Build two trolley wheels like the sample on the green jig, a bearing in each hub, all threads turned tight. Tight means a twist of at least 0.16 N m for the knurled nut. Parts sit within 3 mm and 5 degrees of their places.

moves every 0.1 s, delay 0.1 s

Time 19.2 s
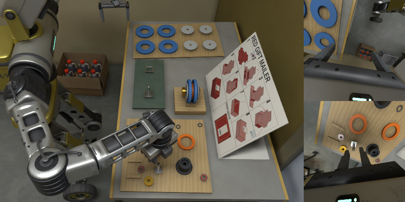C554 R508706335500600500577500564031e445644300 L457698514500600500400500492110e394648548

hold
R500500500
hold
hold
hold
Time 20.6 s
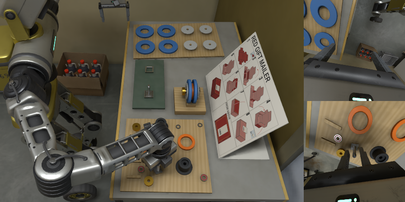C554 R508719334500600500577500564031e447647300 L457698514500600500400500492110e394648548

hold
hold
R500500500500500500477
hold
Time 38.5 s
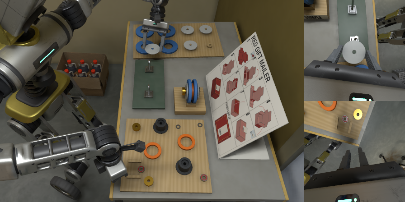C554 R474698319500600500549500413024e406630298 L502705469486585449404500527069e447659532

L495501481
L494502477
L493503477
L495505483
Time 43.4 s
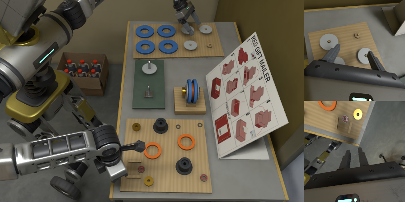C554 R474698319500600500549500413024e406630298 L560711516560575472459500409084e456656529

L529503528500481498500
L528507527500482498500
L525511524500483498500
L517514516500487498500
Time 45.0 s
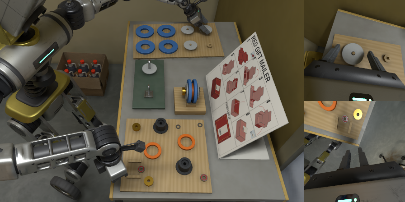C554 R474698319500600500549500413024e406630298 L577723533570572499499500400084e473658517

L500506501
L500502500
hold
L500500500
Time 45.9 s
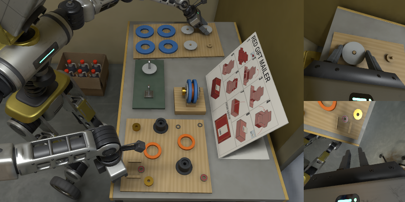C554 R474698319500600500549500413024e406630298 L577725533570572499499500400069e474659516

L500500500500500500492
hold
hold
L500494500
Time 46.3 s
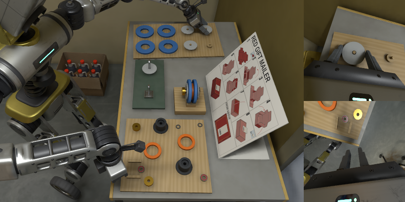C554 R474698319500600500549500413024e406630298 L577726533570572499499500400069e474659516

L499487499
L494479493500504500500
L488474485500508500500
L479477473500513500500
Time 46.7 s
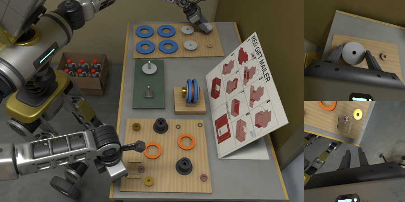C554 R474698319500600500549500413024e406630298 L575719531570572496495500400069e471657519

L471484462500517500500
L466490456500518500500
L465492455499519501500e470506515
Re499497501 L465493455499519501500e474508512
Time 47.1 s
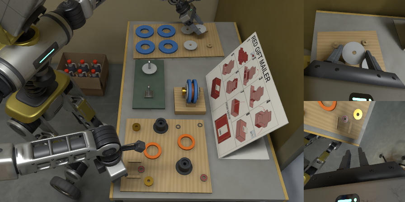C554 R474698319500600500549500413024e406630298 L563713515567572481472501404069e458655528

L466495456500519500500e477508509
L465496455500519500500
L465497455499519501500
L465496456499519501500
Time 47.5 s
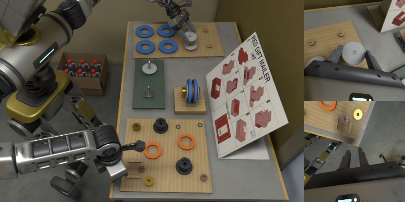C554 R474698319500600500549500413024e407629298 L548710496559572463447501415069e447658532

L465496456500519500500
L464497456500519500500e491504502
L465497456499519501500e495505501
L466496456499519501500e499503500
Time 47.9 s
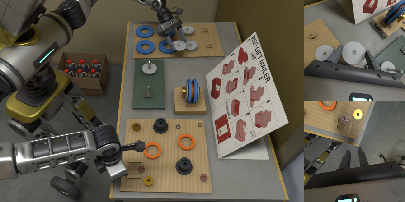C554 R474698319500600500549500413024e407629298 L533708477547572449425501433069e442659533

L465496456500519500500
L465496456500518500500
L465497457500518500500
L466496458499518500500
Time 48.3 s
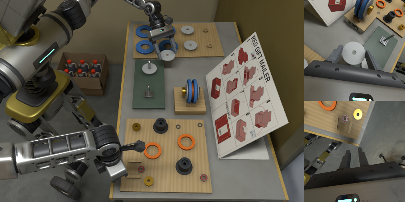C554 R474698319500600500549500413024e406629298 L519707458531572438410500456069e442660533

L466496459499518501500
L470497463500516500500
L475497469500513500500
L480497476500510500500
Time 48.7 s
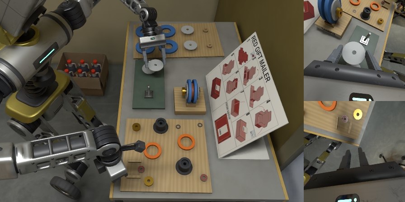C554 R474698319500600500549500413024e406629298 L505705442515572432402500479069e448658532

L485498481500508500500
L489499486500506500500
L492499491499504501500
L495499494499503501500
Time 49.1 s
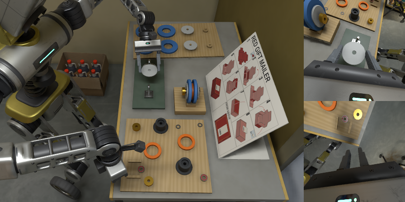C554 R474698319500600500549500413024e406629298 L499705434507572431400500490069e453656530

L497500497500502500500
hold
L500500500
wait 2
L500500496
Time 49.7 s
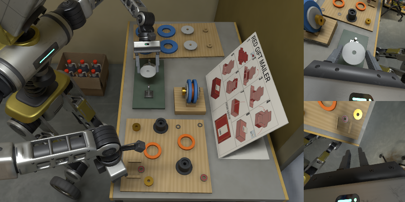C554 R474698319500600500549500413024e406629298 L498705433505572431400500492069e454656530

L500500492
L501501485
L502502480
L502502475
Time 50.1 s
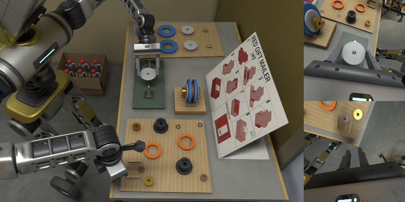C554 R474698319500600500549500413024e406629298 L498705428505572431400500493069e457655528

L501502475
L501504481
L501507488e512495491
L501508495
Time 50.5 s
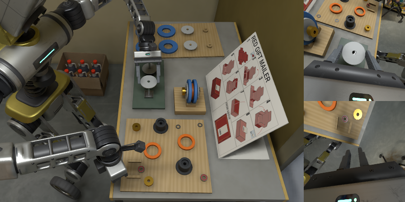C554 R474698319500600500549500413024e406629298 L499706419505572431400500493069e467654522

L501508499
L500508500
L500508500
L500512500
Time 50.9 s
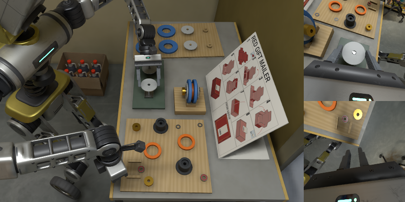C554 R474698319500600500549500413024e407629298 L499710418505572431400500493069e469653521

L500517501
L500520501
L500521500
L500520500
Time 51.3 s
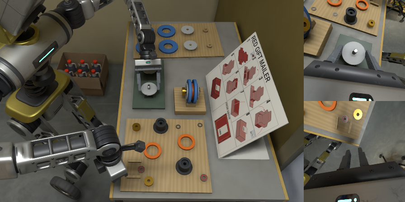C554 R474698319500600500549500413024e407629298 L499717418505572431400500493069e470654520

L500517500
Re500500501 L500512500e505499496
L500507500
L500502500
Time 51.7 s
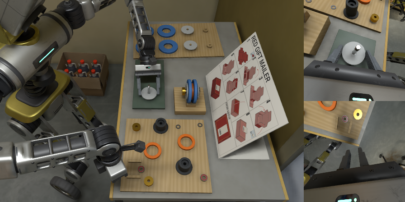C554 R474698319500600500549500413024e407629298 L499724418505572431400500493069e472655518

hold
hold
hold
L500501500500500500514
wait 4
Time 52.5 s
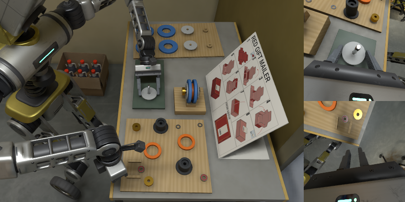C554 R474698319500600500549500413024e407629298 L499724418505572430400500492069e473655518

hold
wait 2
L500496500
L500490500
L500479500
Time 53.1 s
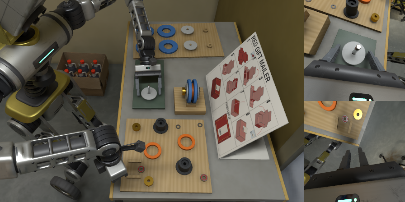C554 R474698319500600500549500413024e407629298 L499724418505572431400500492083e473655518

L500467500
L500460500
L500457500
L500463500
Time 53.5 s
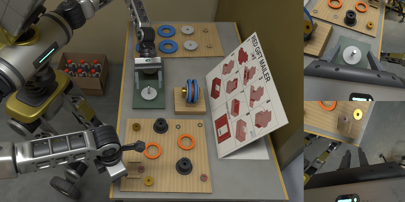C554 R474698319500600500549500413024e407629298 L499711418505572431400500492083e469653521

L500474500
L500486500
L500495500
hold
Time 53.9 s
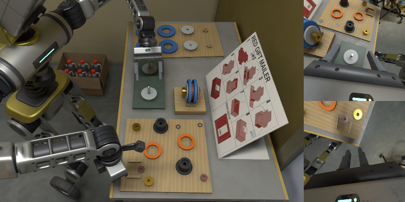C554 R474698319500600500549500413024e407629298 L499699418505572431400500492083e467652522

hold
B500500503
B500500511
L500500500 B500500522
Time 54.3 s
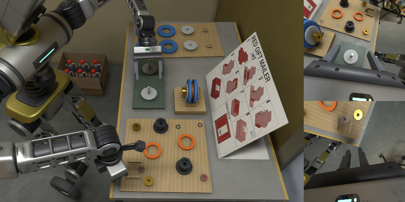C554 R474698320500600500550500413024e407629298 L499699419506572431400500492083e467652522

R501500501 B500500535
B500500546
L500500501 B500500555
R500500501 B500500563
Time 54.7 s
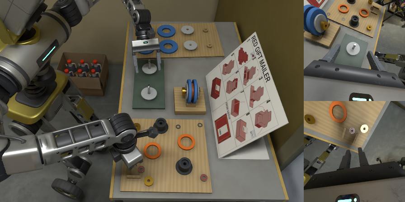C554 R485698330500600500559500419024e418629301 L498699431513572432402500481083e456652529

L500500501 B500500570
R500500501 B500500575
B500500578
B500500578
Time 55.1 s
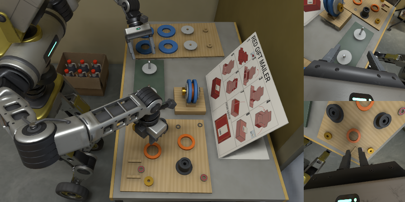C554 R501698353500600500575500434024e441629310 L492699455528572436408500460083e432652541

B500500577
B500500575
B500500570
B500500563
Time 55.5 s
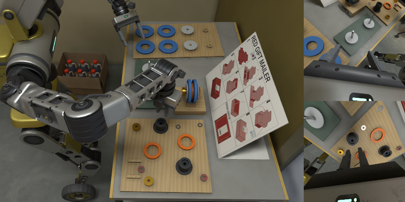C554 R513698380500600500588500452024e465629325 L481699477542572444420500440083e402652548

B500500555
B500500546
B500500535
R500500499 L501500499 B500500523
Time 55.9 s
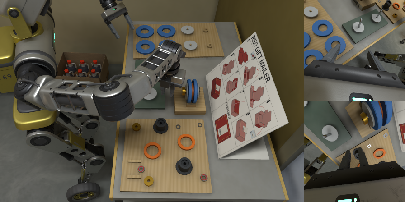C554 R517698400500600499594500467024e479629339 L470699491550572451430500429083e380652548

B500500511
R500500498 L501500499
hold
hold
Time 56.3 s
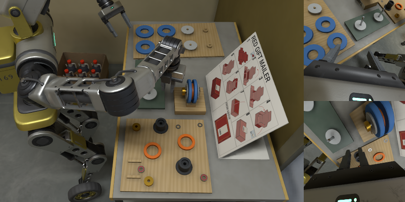C554 R517698404500600500595500470024e482629343 L468699493551572453432500427083e374652548

hold
R499502496500500500537 L500499505502498502500
R497505489 L501498511505496505500
R495509479500501500500 L501496517507494508500
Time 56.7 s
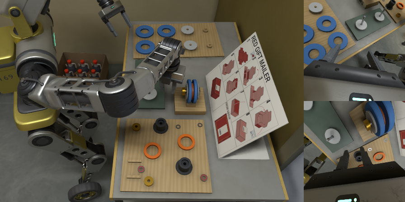C554 R517699402500600500595500470050e482629342 L468699495551574455434500425083e374652548

R493513471500502500500 L501496521508492511500
R490516464500502500500 L501495523509491512500
R489519461500502500500 L501495523509490512500
R491523466e486518470 L502495523509491512500
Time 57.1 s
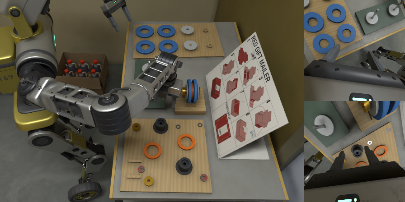C554 R514705389500600500594500467061e478632331 L469697504542586470443500418083e378649548

R493525475500501500500e490520478 L502495523508491512500
R496521486500501500500 L502495524507491513500
R498514494 L501496524507491513500
R500507498 L501497524507491513500
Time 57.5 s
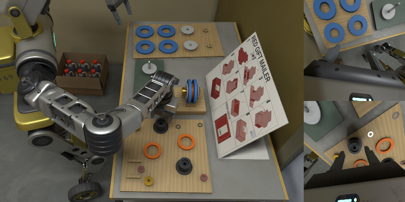C554 R511714380500600500594500466061e474639322 L469695514528595485455499411083e385646548

L501499523506491513500
L501502522506491514500
L501506520505491513500
L500510514504493511500e519492495
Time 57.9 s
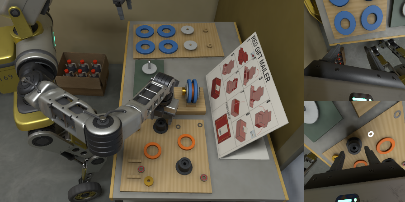C554 R511715380500600500594500466061e474640321 L470695524510599496467500406083e394642547

L500511507503495508500e515495496
L500506503502497504500
hold
hold
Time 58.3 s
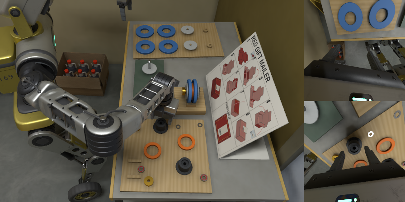C554 R511715380500600500594500466061e474640321 L470698526500600500474500404083e400640545

hold
R500503500
R500506500
R500511500
R500515500
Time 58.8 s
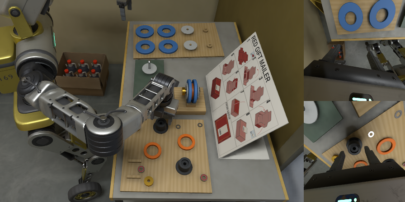C554 R511716380500600500594500466061e474640322 L470698527500600500474500404083e400640545

R500515500
R500514500
R500510500
R500507500
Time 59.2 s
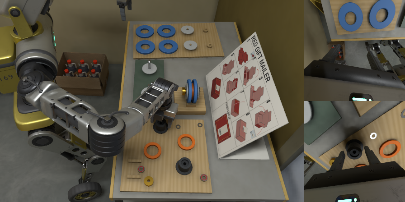C554 R511722380500600500594500466061e475642323 L470698527500600500474500404083e400640545

R500503500
hold
hold
R500500500500500500477
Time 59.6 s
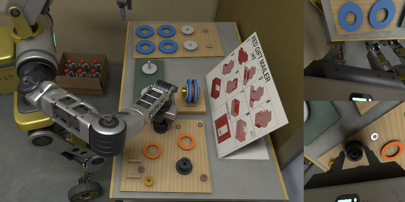C554 R511724380500600500594500466061e475643323 L470698527500600500474500404083e400640545

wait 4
R500500500500500500492
hold
hold
R500494500
R499488501
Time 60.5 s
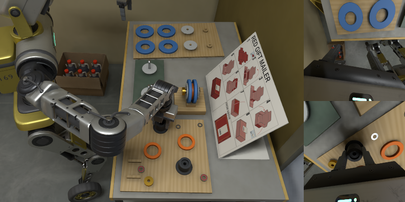C554 R511724380500600500594500466043e475643323 L470698527500600500474500404083e400640545

R497479508
R492473516
R487471528e506483514
R483475536e510482521
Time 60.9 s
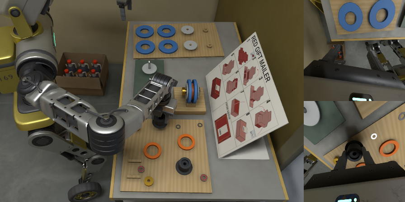C554 R509716383500600500594500466043e475640323 L470698526500600500474500404083e400640545

R481479540e512484525
R482482538
R484485533
R487488528
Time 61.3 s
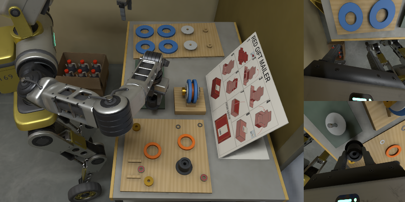C554 R502707399500600499594500466043e480633333 L470698527500600500474500404083e400640545

R490490522
R492492516
R495494512
R496496509
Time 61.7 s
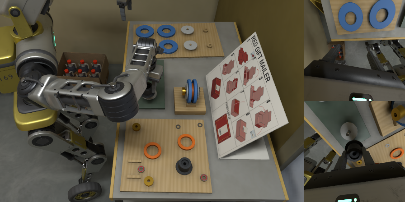C554 R497702409500600500594500466043e482630340 L470698527500600500474500404083e400640545

R498498505
R499499503
hold
hold
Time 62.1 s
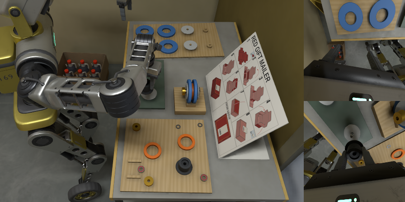C554 R496701411500600500594500466043e483629343 L470698526500600500474500404083e400640545

hold
R501500503
R502500506
R504501513
R506502517
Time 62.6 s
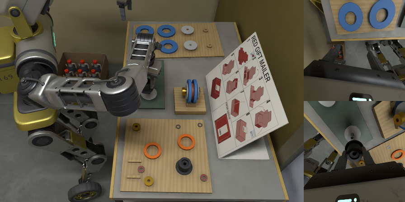C554 R496701413500600500594500466043e483629344 L470698526500600500474500404083e400640545

R506504517
R505507513
R503508507e502500509
R501507502500499500500
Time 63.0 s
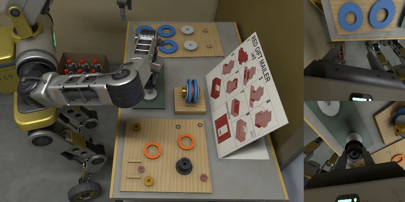C554 R499703420500600500594500466043e486630351 L470698527500600500474500404083e400640545

R500506500500493500500
R500507500500488500500
R500509500500489500500
R500510500500493500500
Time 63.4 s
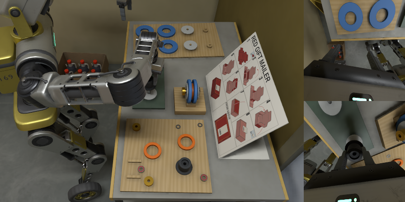C554 R499706420500600500597500475043e486631352 L470698526500600500474500404083e400640545

R499509500
R500507500
R500504500
hold
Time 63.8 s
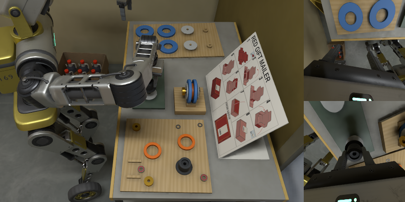C554 R499710420500600500598500481043e487633352 L470698527500600500474500404083e400640545

hold
R500503500
R500506500
R500512500
